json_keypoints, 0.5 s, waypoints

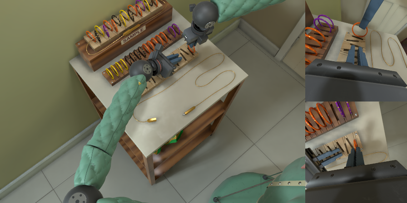R 753 -145 81, 17 -4 -98, -21 -98 0, 3. L 765 -72 38, -5 -90 -43, -100 5 -1, 10. Camera 337 422 1017, 32 -26 -91, -67 -74 -2
{"right": {"points": [732.4, -140.3, 198.8, 755.4, -133.1, 80.6, 750.6, -156.0, 80.6]}, "left": {"points": [770.3, 36.1, 89.7, 749.8, -71.3, 38.1, 779.7, -72.9, 38.2]}}

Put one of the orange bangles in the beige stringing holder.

{"right": {"points": [732.4, -140.1, 184.7, 755.1, -134.5, 66.6, 750.9, -154.1, 66.6]}, "left": {"points": [770.2, 36.4, 89.3, 749.8, -71.0, 37.7, 779.7, -72.6, 37.8]}}
